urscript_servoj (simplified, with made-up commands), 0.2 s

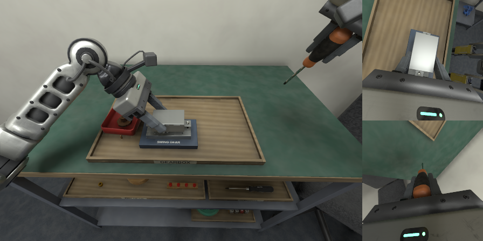R joints 119 61 -92 112 -93 90 -86, 471 -275 239, 49 -6 -87, 62 73 30, 29. L joints 47 34 -36 113 -97 92 -28, 408 72 77, 2 -59 -81, -100 -4 0, 55. Torso joints 362. Base. Head 3 46. Camera 120 4 376, 69 4 -72, 6 -100 0
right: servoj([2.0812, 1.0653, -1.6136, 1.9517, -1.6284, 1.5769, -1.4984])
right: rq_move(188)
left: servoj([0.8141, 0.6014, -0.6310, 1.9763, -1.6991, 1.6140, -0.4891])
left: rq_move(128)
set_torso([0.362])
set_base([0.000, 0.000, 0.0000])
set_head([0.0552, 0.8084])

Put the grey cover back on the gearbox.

right: rq_move(211)
left: servoj([0.8062, 0.6031, -0.6345, 1.9751, -1.7003, 1.6094, -0.5025])
left: rq_move(151)
set_base([0.000, 0.000, 0.0003])
